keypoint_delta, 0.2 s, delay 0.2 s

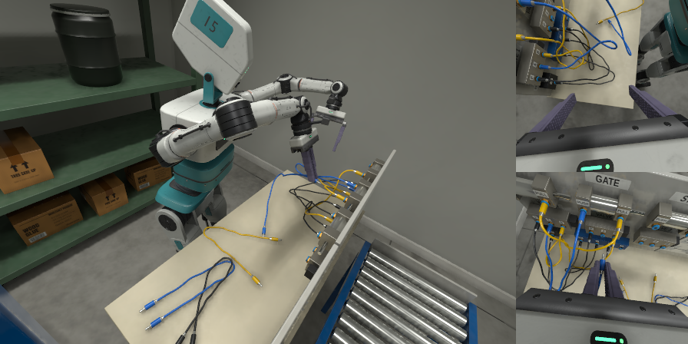R 271 495 683, 39 87 -29, -58 -1 -82, 12. L 367 514 974, -16 91 -38, -92 0 39, 128. Base. Camera 764, 8 59 80, 99 -14 0

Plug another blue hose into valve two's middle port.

R543580481490500487502501508 L500500500 B500500500
